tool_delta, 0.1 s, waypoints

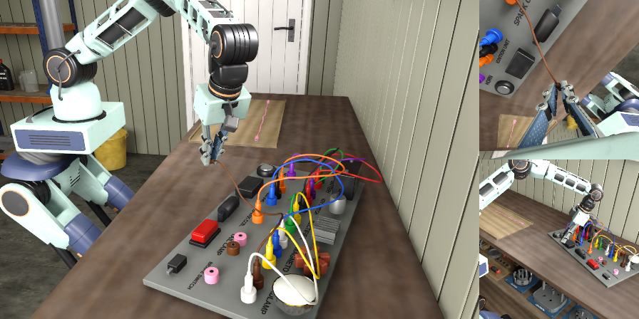R -64 333 774, -19 91 36, -87 1 -49, 10. Base. Camera 446, 0 40 91, 100 0 0

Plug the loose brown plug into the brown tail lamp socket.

R521507434491534467490 B501499500
